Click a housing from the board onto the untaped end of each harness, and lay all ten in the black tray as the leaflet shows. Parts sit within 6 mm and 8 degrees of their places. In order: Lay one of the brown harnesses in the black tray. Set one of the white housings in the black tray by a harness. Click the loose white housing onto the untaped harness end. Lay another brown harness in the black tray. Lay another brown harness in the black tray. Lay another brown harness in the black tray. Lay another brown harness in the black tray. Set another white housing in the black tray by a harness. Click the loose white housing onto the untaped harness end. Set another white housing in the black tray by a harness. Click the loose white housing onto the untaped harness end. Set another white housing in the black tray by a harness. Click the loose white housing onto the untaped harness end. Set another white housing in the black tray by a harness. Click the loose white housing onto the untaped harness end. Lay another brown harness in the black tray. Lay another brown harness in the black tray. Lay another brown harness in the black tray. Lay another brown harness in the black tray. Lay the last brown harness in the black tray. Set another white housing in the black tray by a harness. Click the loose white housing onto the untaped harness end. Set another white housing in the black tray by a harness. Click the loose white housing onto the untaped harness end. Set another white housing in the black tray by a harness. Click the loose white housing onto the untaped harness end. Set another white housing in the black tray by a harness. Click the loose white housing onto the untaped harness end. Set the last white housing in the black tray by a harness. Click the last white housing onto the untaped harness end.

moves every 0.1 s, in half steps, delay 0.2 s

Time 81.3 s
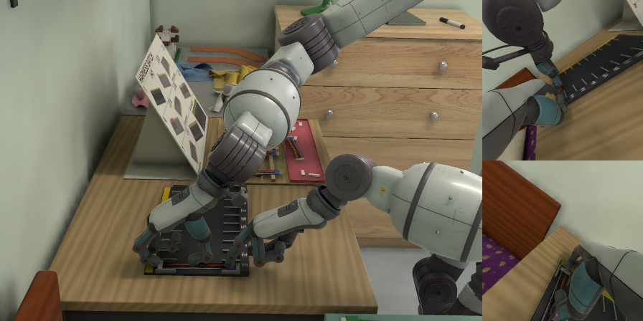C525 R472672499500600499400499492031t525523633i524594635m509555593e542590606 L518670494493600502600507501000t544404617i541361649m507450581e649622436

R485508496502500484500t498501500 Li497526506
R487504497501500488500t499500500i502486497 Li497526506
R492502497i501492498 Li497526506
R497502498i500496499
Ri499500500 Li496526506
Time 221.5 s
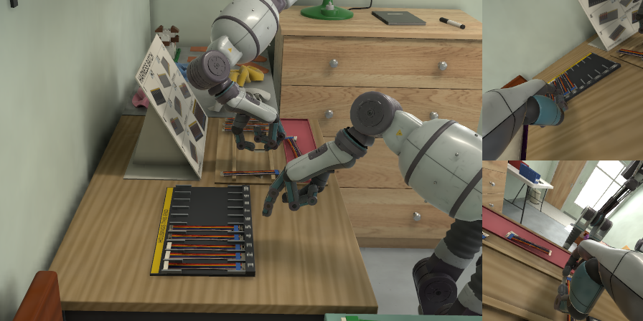C525 R515660605506600501599494485010t524536633i526578636m508555582e548556678 L537653519501600500600499501000t544404617i540364650m507450581e648629446

R443504400499552502500
R442502402499552502500e480514454
R439502402498550503500e480512454
R436502403498550503500
R437504405499552502500
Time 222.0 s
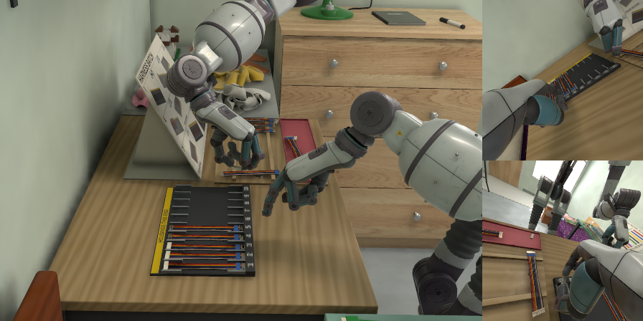C525 R501660579506600498582494443010t524536633i526578636m508555582e542562664 L537653519501600500600499501000t544404617i540364650m507450581e648629446

R436502407500552503500
R434502406500552503500
R434502406499552504500
R434502406498552503500
R434502406499552504500
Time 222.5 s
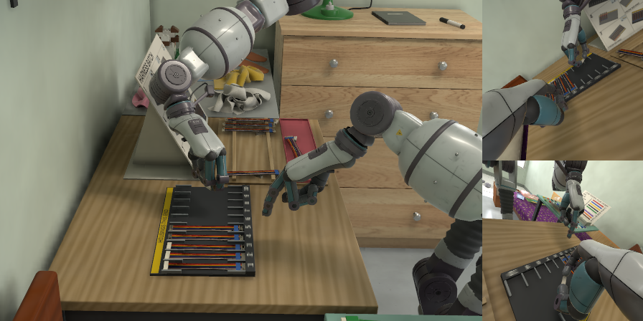C525 R484660554505600497549495413010t524536633i526578636m508555582e537565650 L536653519501600500600499501000t544404617i540364650m507450581e648629446

R434504406499550504500
R437510411499548504500
R445520421500544503500
R463528446500530503500
R482530474499514504500
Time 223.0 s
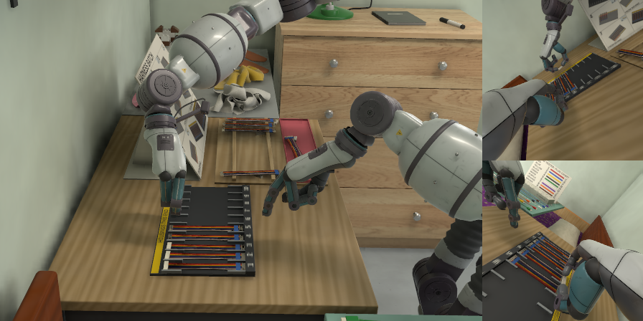C525 R467660530502600495506495400010t524536633i526578636m508555582e532566634 L536653519501600500600499501000t544404617i540364650m507450581e648629446

R495528494499506504500t501503499
R498518499
R498508499
R498504499
hold
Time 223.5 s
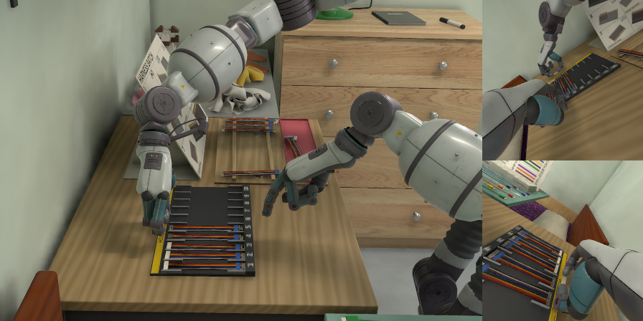C525 R462666523501600495492495400010t525536633i526578636m508555582e532569625 L537653519501600500600499501000t544404617i540364650m507450581e648629446

hold
hold
hold
R498510499500496500500
R497520498500494500500
R500526497500494500500
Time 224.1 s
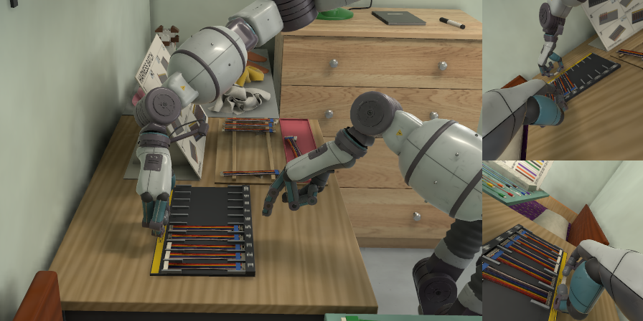C525 R462667523500600495492495400010t525535633i526578636m508555582e532569625 L537653519501600500600499501000t544404617i540364650m507450581e648629446

R498520499
R500512500
R500506500
hold
hold
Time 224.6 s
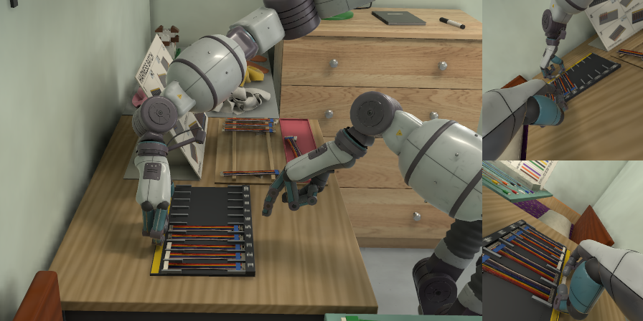C525 R462672522500600495496495400010t525536633i526578636m508555582e533573621 L536653519501600500600499501000t544404617i540364650m507450581e648629446

hold
Ri500498499
Rt500501500i500499500
Rt500499500i500501500
hold
Rt500498500i500502500
hold
Rt500497500i499504500m500500502
Rt500499500m500499506
Rt500501500m500500507
